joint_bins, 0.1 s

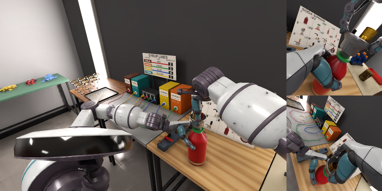R joints 144 39 -78 110 89 -77 39, 686 -1 1139, 1 0 -100, 81 59 1, 65, tips 22 13 153, 30 98 154, 6 99 154. L joints 123 57 -88 127 49 -31 115, 688 -10 987, 0 -87 -49, -100 0 1, 84, tips 21 -6 153, 30 -109 155, 5 -112 154. Torso joints 287. Base. Camera 117 -340 1577, 55 72 -43, 76 -65 -11

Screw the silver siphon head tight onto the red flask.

128 128 128 127 128 128 128 109 128 128 128 128 128 128 128 128 128 128 128 128 128 128 128 128 149 128 128 128 128 128 128 128 128 128 128 128 128 128
